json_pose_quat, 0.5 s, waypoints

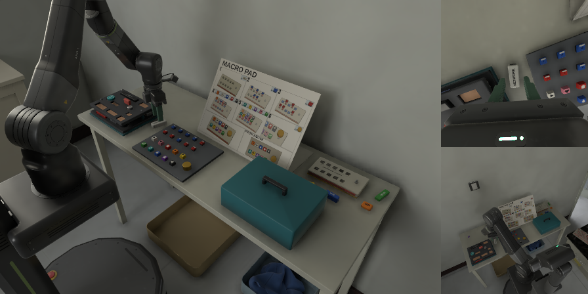R 512 114 49, 0 0 -100, -25 -97 0, 39. Base. Camera -122 -829 759, 57 54 -62, 68 -73 -1
{"arm": {"position": [0.512, 0.114, 0.049], "rotation": [0.001, 0.992, -0.127, -0.002], "gripper": 0.039}, "base": [0.000, 0.000, 0.000]}

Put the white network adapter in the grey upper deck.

{"arm": {"position": [0.512, 0.115, 0.022], "rotation": [-0.001, 0.992, -0.125, -0.001]}}
